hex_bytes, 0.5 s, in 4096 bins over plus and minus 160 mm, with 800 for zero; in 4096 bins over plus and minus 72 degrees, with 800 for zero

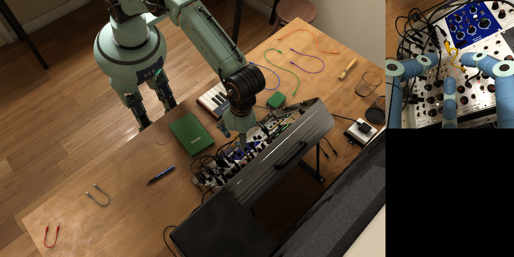R 115 808 435, 2 100 -3, 96 -3 -29, 34, tips 0 -25 146, 22 12 147, -21 12 146. Base. Camera 1099, -2 87 50, 100 3 0

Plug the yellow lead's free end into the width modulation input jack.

7FA7E8813828820822C2B800800800800800800800800800800800800
